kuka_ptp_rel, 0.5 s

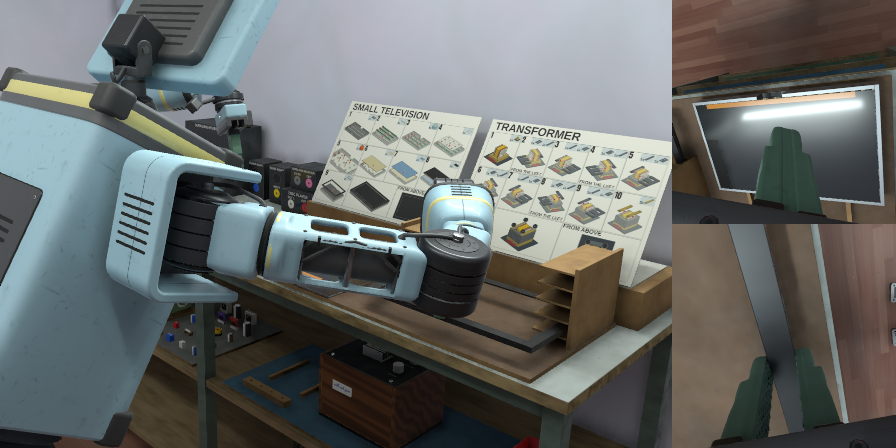R joints 106 50 -73 92 81 -96 -50, 557 -312 856, 0 0 -100, -100 0 0, 19. L joints 134 50 -82 93 116 -97 26, 511 232 1047, -8 -32 -94, 39 86 -33, 0. Torso joints 357. Base. Camera -438 -994 1353, 69 67 -28, 70 -71 3

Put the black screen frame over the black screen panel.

R: PTP_REL {A1 -3.48, A2 12.85, A3 0.79, A4 23.62, A5 2.49, A6 1.17, A7 11.10}
R: GRIP(9.5)
L: PTP_REL {A1 0.04, A2 -0.03, A3 0.02, A4 -0.09, A5 0.01, A6 -0.05, A7 -0.04}
L: GRIP(0.3)
